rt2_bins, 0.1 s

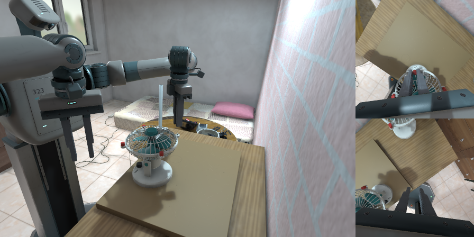R 448 -127 297, 0 0 -100, -57 -82 0, 30. L 511 257 257, 0 0 -100, 83 -56 0, 14. Base. Camera 889 -386 611, -46 78 -41, 85 52 3

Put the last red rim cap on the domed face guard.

0 128 128 128 128 128 128 196 128 128 122 128 128 128 255 128 128 128
